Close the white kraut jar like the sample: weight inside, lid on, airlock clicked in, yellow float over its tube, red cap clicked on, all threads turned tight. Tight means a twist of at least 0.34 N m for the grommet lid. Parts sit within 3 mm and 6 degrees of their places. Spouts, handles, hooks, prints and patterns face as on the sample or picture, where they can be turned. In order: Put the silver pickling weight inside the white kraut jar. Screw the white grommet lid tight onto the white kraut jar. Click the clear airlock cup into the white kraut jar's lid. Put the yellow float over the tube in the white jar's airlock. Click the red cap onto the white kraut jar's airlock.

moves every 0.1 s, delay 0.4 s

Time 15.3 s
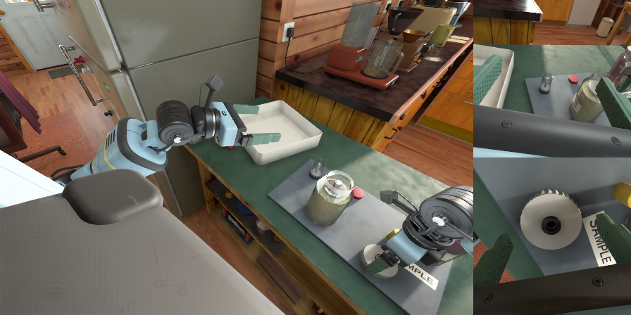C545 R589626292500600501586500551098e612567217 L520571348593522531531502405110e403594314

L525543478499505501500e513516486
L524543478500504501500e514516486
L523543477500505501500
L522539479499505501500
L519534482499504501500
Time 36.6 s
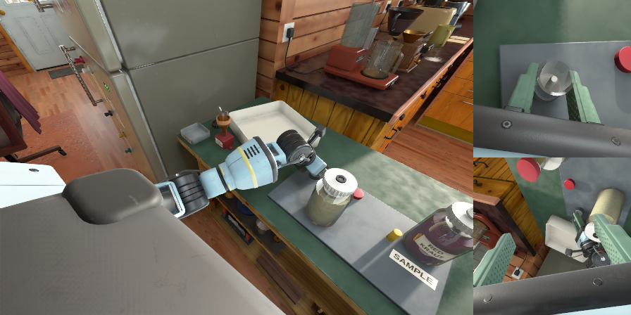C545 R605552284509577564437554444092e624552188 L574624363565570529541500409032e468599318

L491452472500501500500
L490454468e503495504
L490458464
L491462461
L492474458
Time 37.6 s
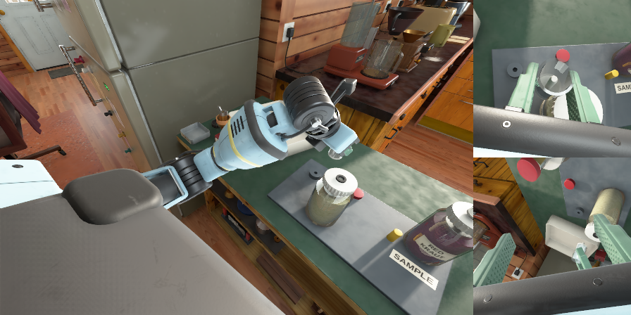C545 R605552284509576564437554444092e624552188 L565580338565570529540500408032e470591324

hold
hold
L504502497
L507504493
R500500500 L507507493
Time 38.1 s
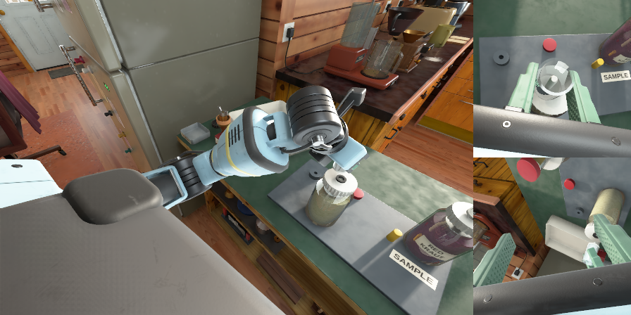C545 R605552284509577564437554444092e624552188 L564579328565570528540500408032e469591324

L504509496
L501510499
L500509500
L500508500
L500507500
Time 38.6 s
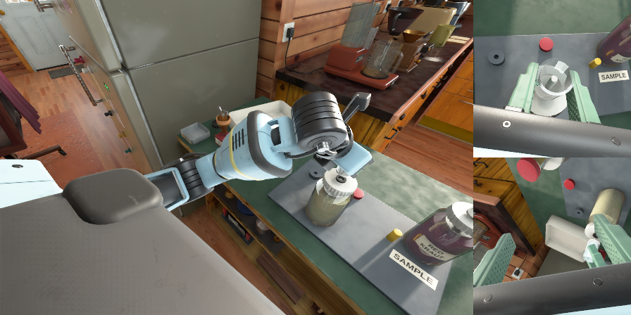C545 R605552284509577564437554444092e623552188 L566581326565570528540500408032e471591323

L500505500
hold
L500502500500500501500
hold
hold
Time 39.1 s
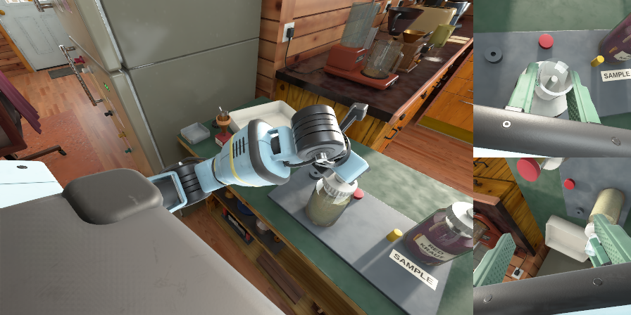C545 R605552284509577564437554444092e624552188 L566586326565570528540499408032e469594322

L501505501
L501508501
L501511501499500502500
L502513501
L502515501
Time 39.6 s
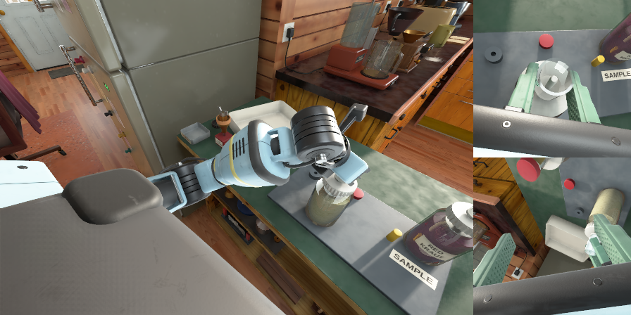C545 R605552284509577564437554444092e624552189 L566586326565570528540500408032e469594322

L502516501
hold
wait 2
L502512501
L501508501499500501500
L501504500
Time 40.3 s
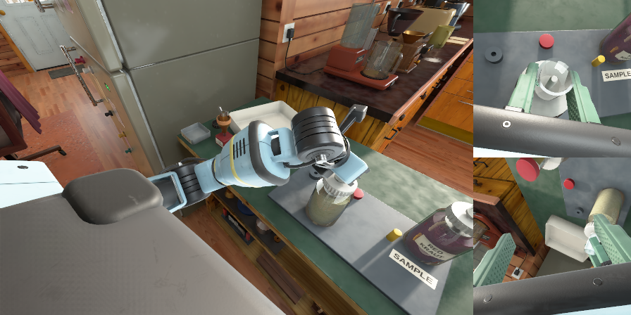C545 R605552284509576564437554444092e624552189 L567586326565570529540500408032e470594323

L500501500
L500499500
L500498500500500500500
hold
hold
L500500500500500500515
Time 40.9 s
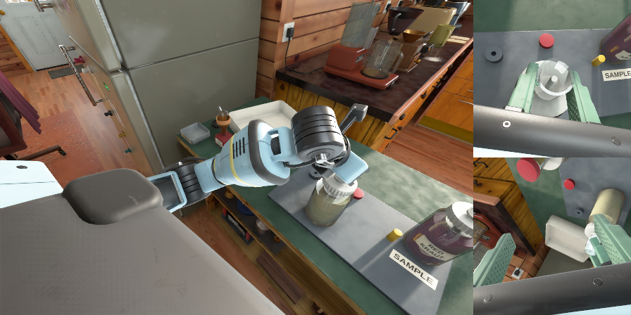C545 R605552284509577564437554444092e624552188 L566586326565570528540500408032e469593322

L500501500
hold
L499501500
L496495498
L491488495
L485477490500501500500e495483515
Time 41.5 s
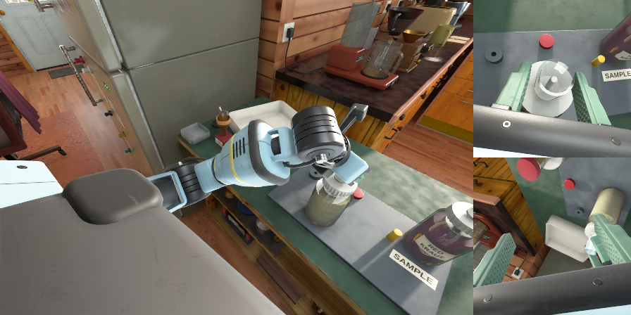C545 R605552284509576564437554444092e624552188 L566586326565570529540500408047e469593322

L481470485500502501500e492470524
L487475479501503502500e499470520
L499486472501504502500e507476511
L515503466500505501500e517489499
L527514464500506501500
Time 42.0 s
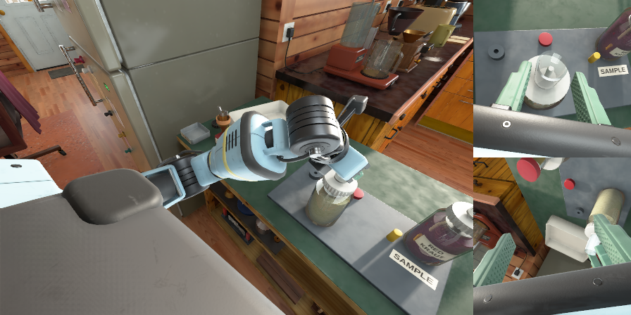C545 R605552284509577564437554444092e623552188 L561579323565570528539500408047e468590325

L534525470500507501500
L537528479500506500500
L538533487499505500500
L539536493500505500500
L538538498500505500500
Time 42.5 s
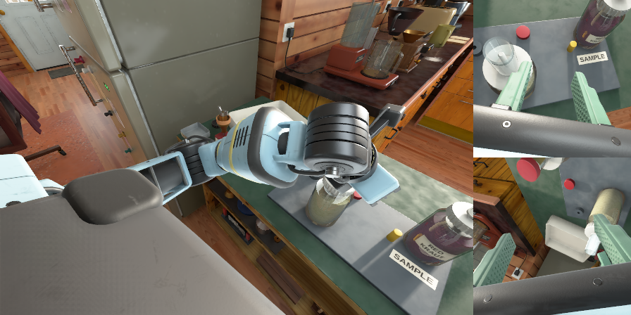C545 R605552284509577564437554444092e624552188 L567578306566572523531503405047e474581328

L537539501500504499500
L535540504499504499500
L533540506499504499500
L528538508500504498500
L523533509500504498500
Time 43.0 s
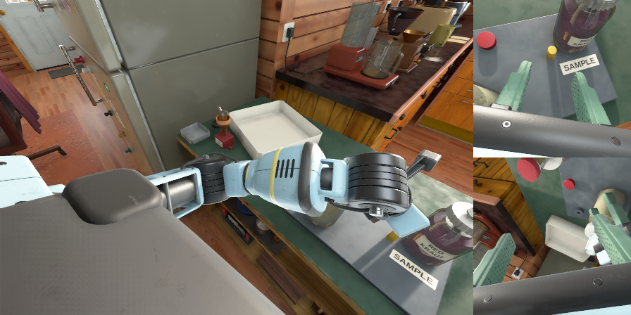C545 R605552284509577564437554444092e623552188 L587596301567572517522502402047e483586320

L515524508
L509515506500501499500
L504508502500501499500
L501503501
hold
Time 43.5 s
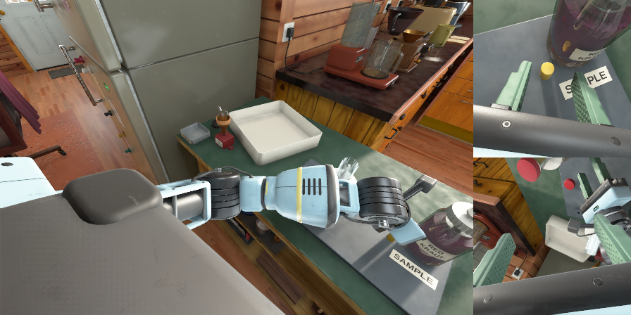C545 R605552284509577564437554444092e624552188 L603615304569571511515501401047e489589313

hold
L502503501500500500490
L504508501
L507513500
L508515501
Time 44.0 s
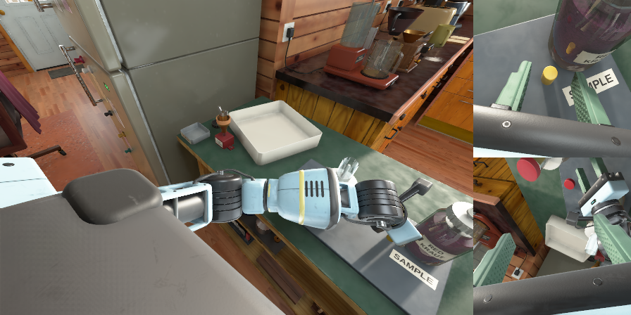C545 R605552284509577564437554444092e624552188 L604618305570571510514501401047e490590311

L506513501
L503508501
L502504500
hold
hold
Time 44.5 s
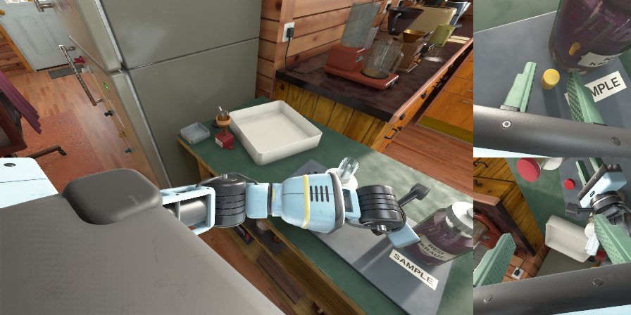C545 R605552284509577564437554444092e624552188 L607624305570571510513501401037e492591309

hold
L500500500500500500479
hold
hold
hold
hold
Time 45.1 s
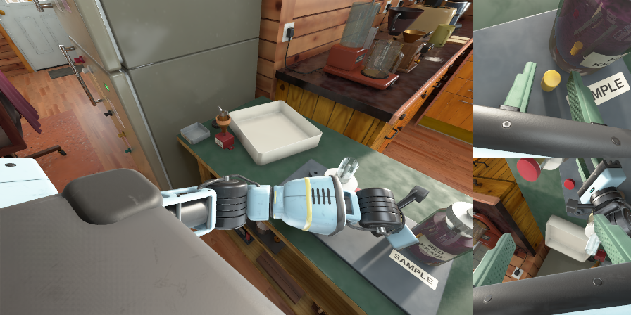C545 R605552284509577564437554444092e624552188 L608625305570571510513501401037e493591308

hold
L499492500500500501500
L498483501501499502500
L494470504502498502500
L489461505503498503500
L485455507502498502500
L483453508501498501500
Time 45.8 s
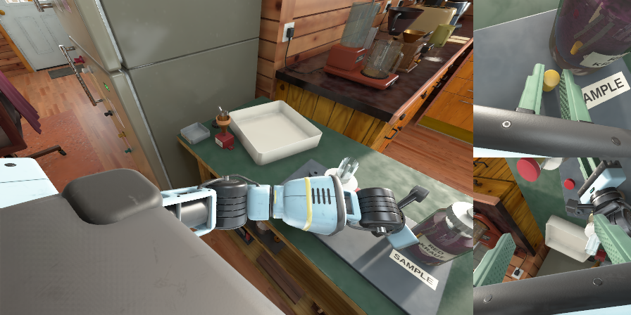C545 R605552284509577564437554444092e624552188 L608624305570571510513501401019e493590308

L481453510501498501500
L480453510501498500500
L479455512500498500500
L478456513499498499500
L477456515499498499500
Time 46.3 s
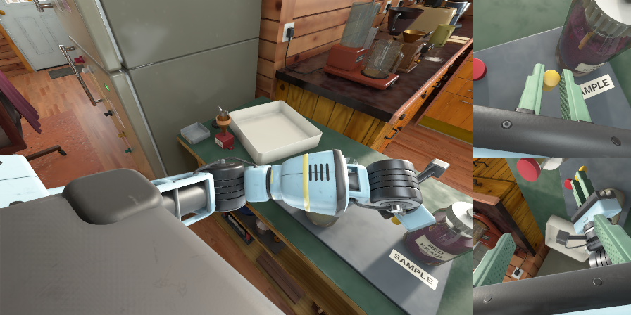C545 R605552284509577564437554444092e624552188 L602604309567573515517505402019e491583316

L475459516499498498500
L472461518499498498500
L468467519498498498500
L466476518498498499500
L468487515498498499500
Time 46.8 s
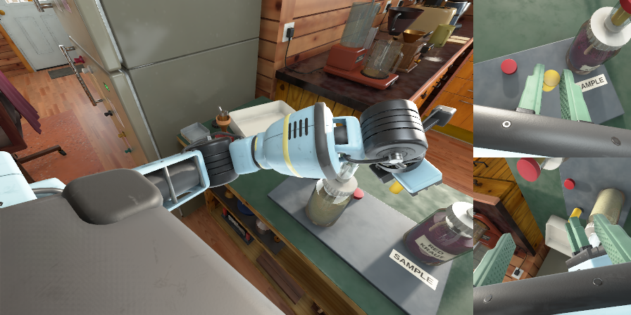C545 R605552284509577564437554444092e624552188 L590579315567572518521505402019e486574325

L475495510
L484500506499499500500
L493501503
hold
hold
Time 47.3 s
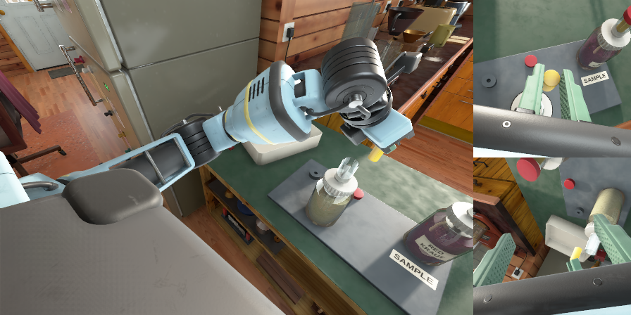C545 R605552284509577564437554444092e624552188 L573564324569570519525501403019e475570333

hold
L495501499
L491504497
L490507497
L493509498
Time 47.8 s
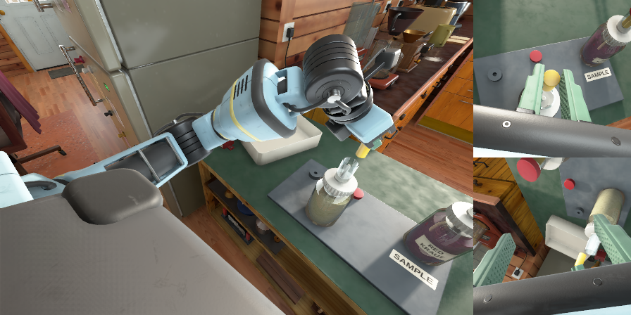C545 R605552284509577564437554444092e624552188 L569564326568570519526501403019e471571334

L496511499
L499514500
L500516500
L500516500
L500513500
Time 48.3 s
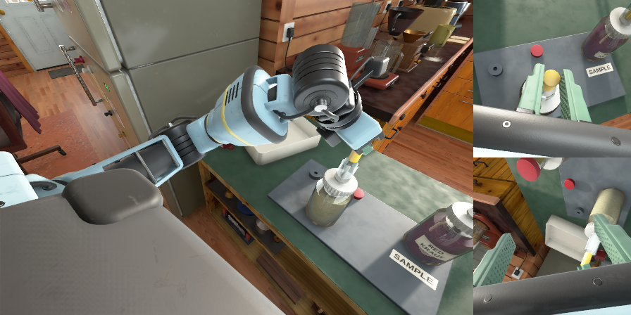C545 R605552284509577564437554444092e624552188 L565567325569570519526501403019e467573334

L500510500
L500506500
hold
hold
hold
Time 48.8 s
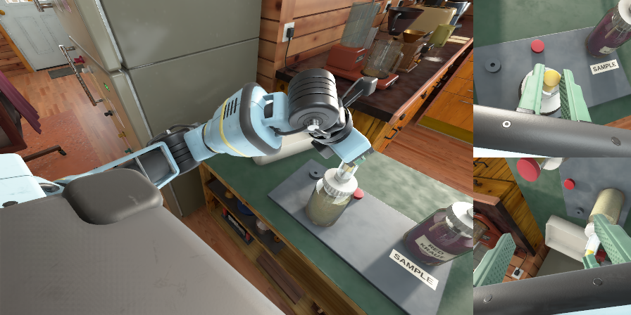C545 R605552284509577564437554444092e624552188 L565575325569570518526500403019e465578333

R500506505500495496468 L500500500500500501513
R499513511499488491500
R499525519498479485500
R499533527498472479500 L499499500
R497539531498468476500e497510513 L496494500501499500500
R497539532498468475500e496510516 L489489501501499501500
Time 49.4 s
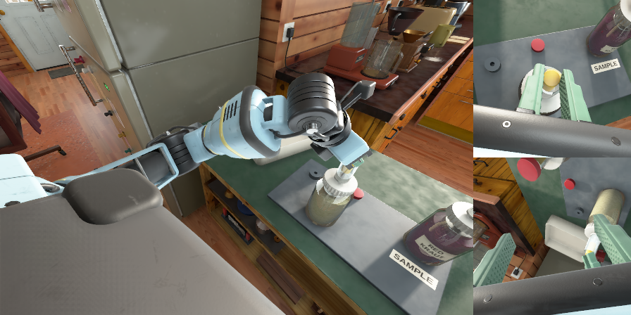C545 R605553285509576564439555443091e624552189 L565576325568571519526501403023e464578333

R496540533498468475500e494513520 L475489507502498502500
R496541534499469475500e493513521 L462491515502497503500
R495540534499471476500e493511521 L455495521502497504500
R495541533500473476500e492511522 L452498524502497504500
R495540533500474477500 L451499524502497503500
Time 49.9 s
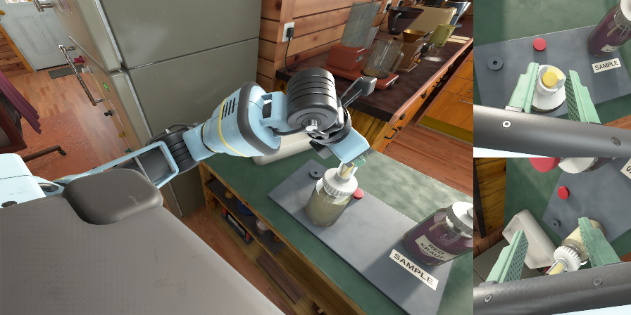C545 R604570299505576564497565424060e622558195 L563574325567571520526502404032e464577334

R495539532500476478500 L452498523502498503500
R494540532500477478500 L456498521502498503500
R494541532501478478500 L461499519501498503500
R495541531501480478500 L473499514501498502500
R496541530501482479500 L483499508
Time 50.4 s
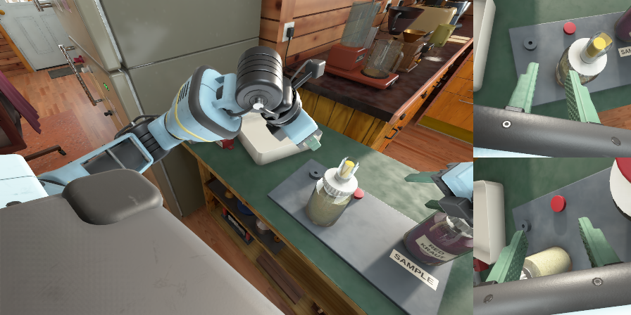C545 R601592317505575565562549439060e618564207 L539571336562574526532507405032e444574338

R497538527501485482500e483508523 L493500503500499501500
R498533522501488485500
R499523515501492489500
R499515509500495493500 L500500500
R500506504
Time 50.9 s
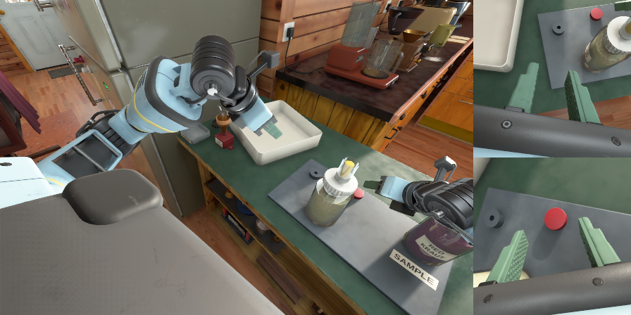C545 R598614334508573568594517470060e609570221 L521570344558576530534511407032e425571337

hold
R501500500
hold
hold
hold
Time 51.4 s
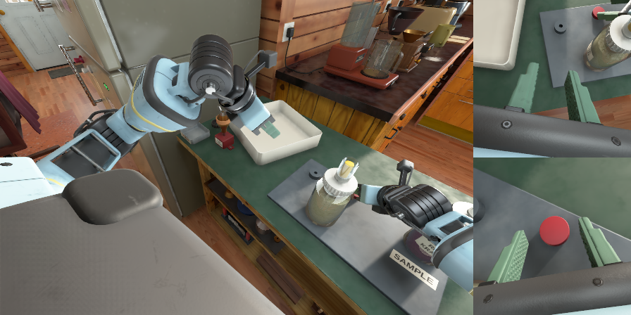C545 R598625341511571570599500484060e604573228 L521570345557576530535511407032e425571337

R500504502
R501508504
R500514507
R500517509
R500515507
R501509504
R501504501
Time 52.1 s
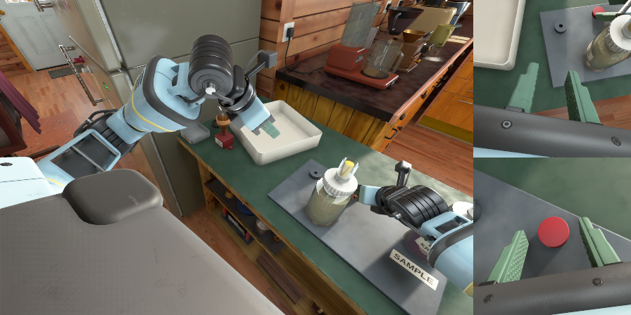C545 R598628342511570570599500484060e603574229 L521570345557576530535511407032e425571337

hold
R500500500
hold
R500500500500500499460
R500500500500500499460
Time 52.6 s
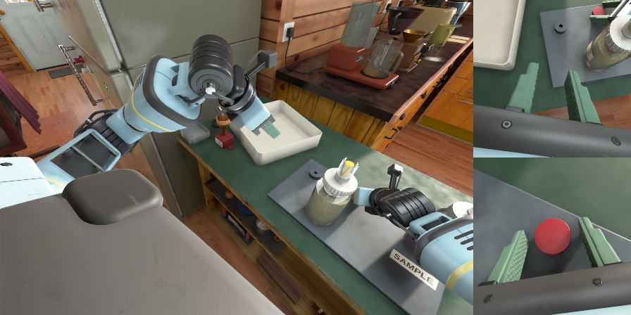C545 R598633345511571570599500484060e599576232 L521570345557576530535511407032e425571337

R500500500500500500460
R500500500500500500490
R500500500500500500490
R500500500500500500490
hold
hold
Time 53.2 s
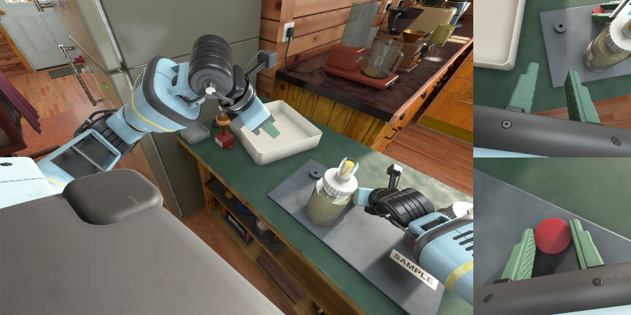C545 R598633345512570570599500484040e599577232 L521570345557576530535511407032e425571337

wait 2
R500492500
R500483500
R498469499
R496460497500499501500
R494452495e515476494
R491451493500499501500e514474494
R487451491
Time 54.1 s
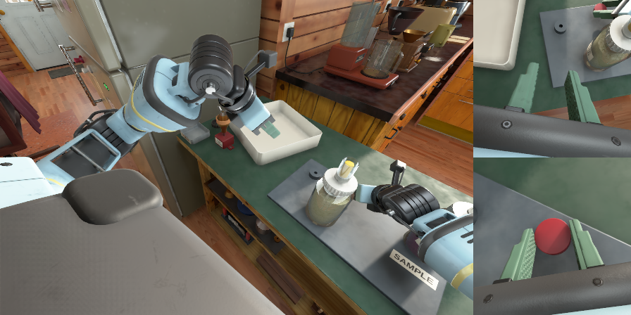C545 R598628345512570570599500484040e600575231 L521570345557576530535511407032e425571337

R485452490
R482454490
R480454490
R476456491
R473458491e500477505
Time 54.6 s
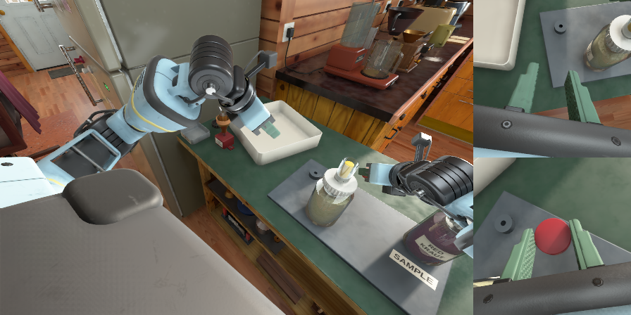C545 R593603341510570571599501485040e607564228 L521571345557576530535511407032e425571337

R468461491e497477508
R465467491500501500500e495481510
R464480490e493488511
R466492490500501499500
R475500492
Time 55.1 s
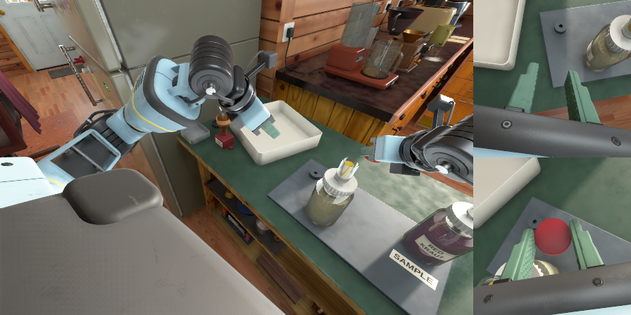C545 R581579336510570571599501485040e609553228 L521571345557576530535511407032e425571337

R485505495
R493504497
hold
hold
hold
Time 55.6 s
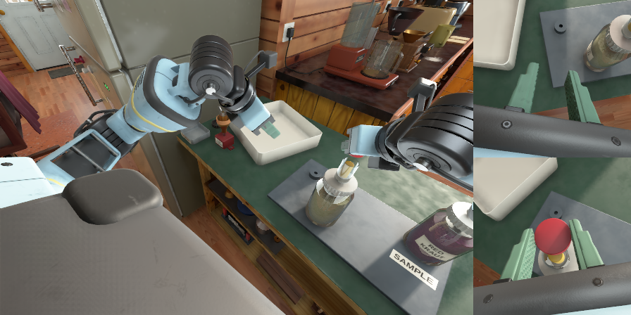C545 R564572331512570571599500484040e606547233 L521571345557576530535511407032e425571337

R501500499497500500500
R500501496494500500500
R500501494491500500500
R500503493490500499500
R500504496492500500500
R499505498495500500500
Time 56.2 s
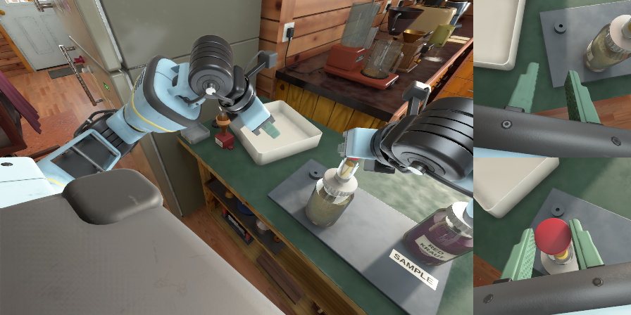C545 R563573330512571569599500484040e605547234 L521571345557576530535511407032e425571337

R500506500497500500500
R500506500
R500505498
R500503497501500500500
R501502498504500500500
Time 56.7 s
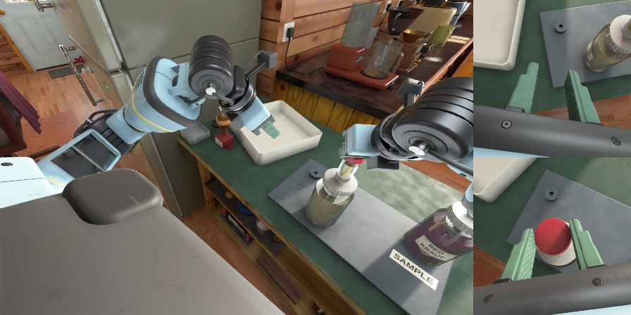C545 R563574328512580559599497484040e604545236 L521571345557576530535511407032e425571337

R501503499507500500500
R500504500510500500500
R500504500511500500500
R500502500507500500500
hold
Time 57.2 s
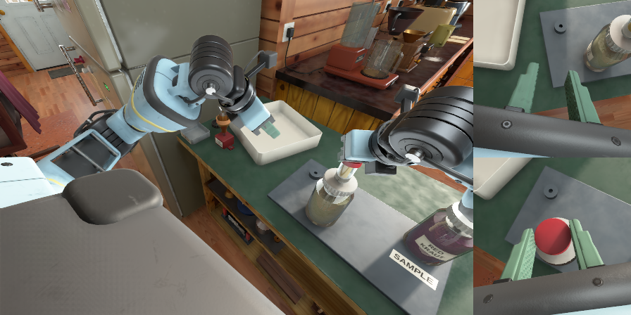C545 R563577327512579560599497484040e604546235 L521571345557576530535511407032e425571337

R500501501500500500500
hold
R500502500
R500504500499500500500
R501508501
R501511501498500501500
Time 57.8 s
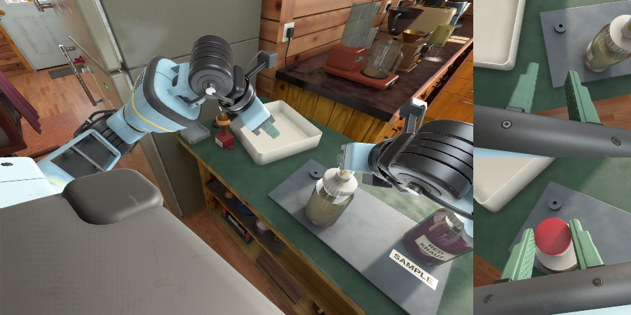C545 R563578327512570570599499484040e607550231 L521571345557576530535511407032e425571337

R501514502497500501500
R501515502
R501516502
hold
R501516502496500500500
hold
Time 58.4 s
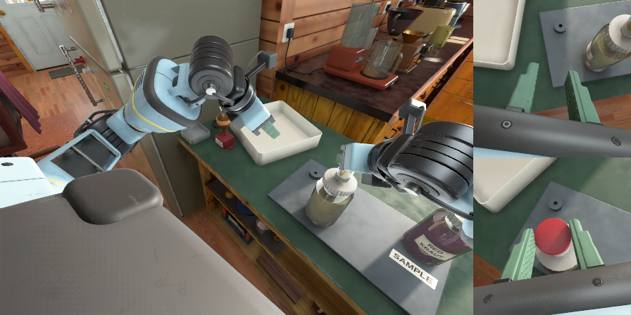C545 R564578328512570570599500484040e607551232 L521571345557576530535511407032e426571338

hold
R501512501
R501508501498500500500
R501504500
R500501500499500500500
R500499500
R500498500e500494500
hold
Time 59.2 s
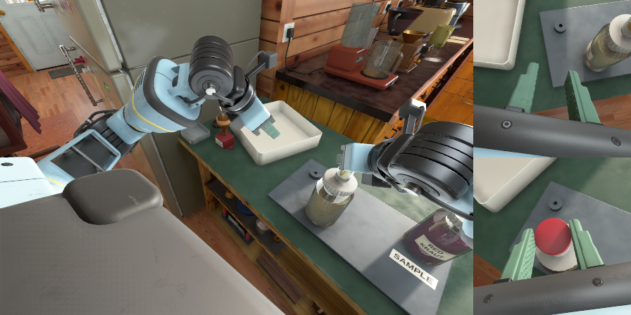C545 R563578327512570570599500484040e607551232 L521571345557576530535511407032e425571338

hold
hold
hold
hold
R500499500
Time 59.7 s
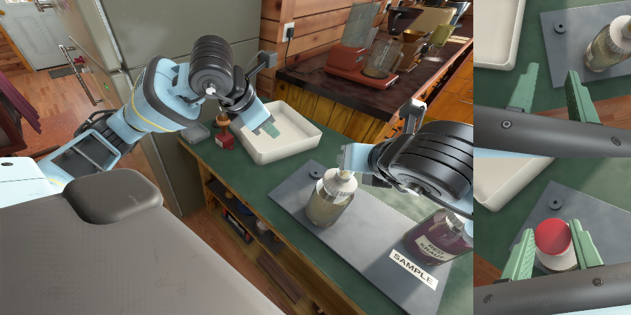C545 R563578327512570570599500484040e607550231 L521571345557576530535511407032e425571337

R500497500
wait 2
R500502500
R500504500
R500505500
R500504500
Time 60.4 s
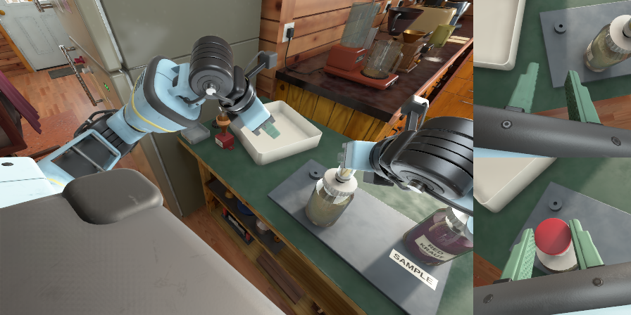C545 R563577327512571570599499484040e607549231 L521571345557576530535511407032e425571337

hold
hold
R501507501
R501510501
R501510501
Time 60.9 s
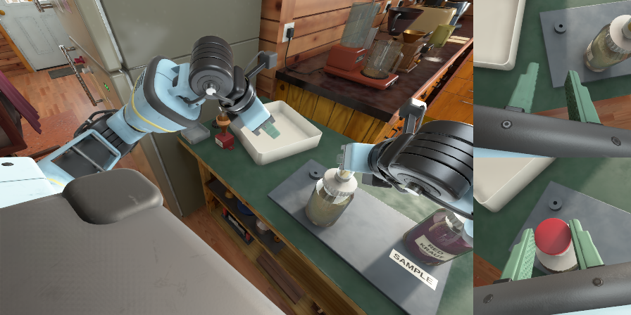C545 R563578327512570570599499484040e607550231 L521571345557576530535511407032e425571337

hold
R501507501
R501504500
hold
hold
R500503500
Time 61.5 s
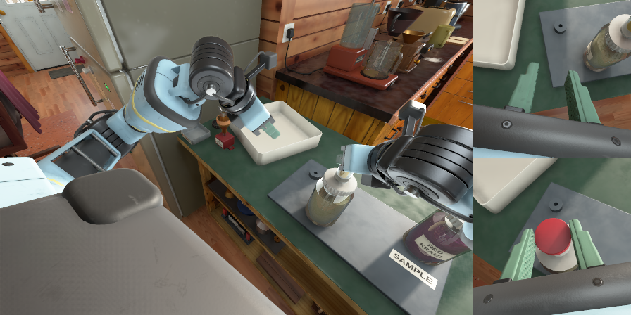C545 R563578328512569571599500484040e608551231 L521571345557576530535511407032e425571338

hold
R501503500499500500540 L500500500500500500540
L500500500500500500540
L500500500500500500540
R499500500 L500500500500500500540
L500501500500500500540
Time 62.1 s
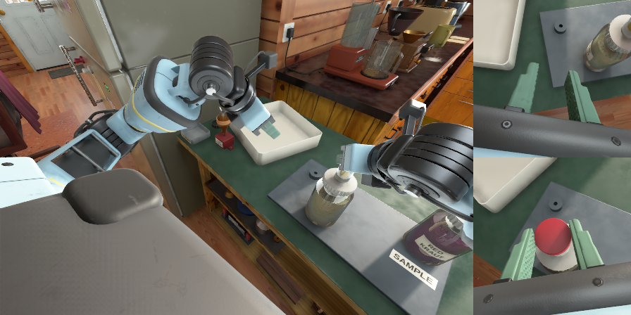C545 R563578327512570571599500484040e607551231 L521571345557576530535511407032e425571337

L500501500500500500534
hold
hold
hold
hold
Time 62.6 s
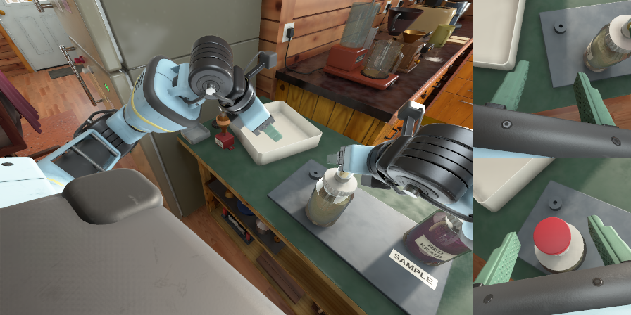C545 R563579327512570570599500484080e607551231 L521571345557576530535511407061e425571337

R500499500
R500495497
R500489493
R504484487499500500500
R510483481498500501500
R520488473498500501500
R529494467498499501500e522495463
